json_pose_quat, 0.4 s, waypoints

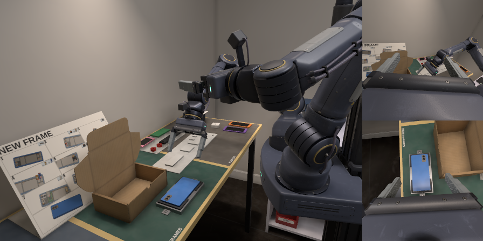R 458 130 152, 14 57 -81, 97 -25 0, 110. L 349 315 448, 69 -72 -7, -71 -70 10, 110. Camera 243 918 549, 26 -91 -32, -97 -26 -4
{"right": {"position": [0.458, 0.130, 0.152], "rotation": [0.192, -0.750, -0.583, -0.246], "gripper": 0.110}, "left": {"position": [0.349, 0.315, 0.448], "rotation": [0.298, 0.688, -0.252, 0.612], "gripper": 0.110}}

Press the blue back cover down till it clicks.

{"right": {"position": [0.459, 0.116, 0.169], "rotation": [0.193, -0.751, -0.582, -0.245]}, "left": {"rotation": [0.297, 0.688, -0.252, 0.613]}}
